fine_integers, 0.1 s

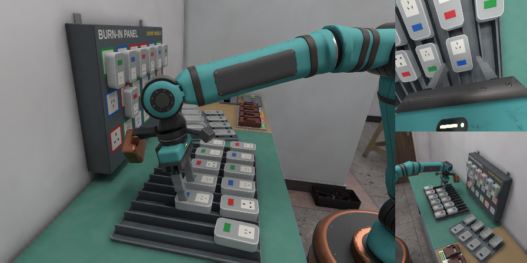R 816 -53 86, -23 11 -97, 43 90 0, 68. Camera 927 427 437, -24 -89 -39, -97 25 4
81631,-5259,8605,-6356,-28166,-818,6772

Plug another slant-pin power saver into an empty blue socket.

81656,-5207,7879,-6356,-28170,-825,6772
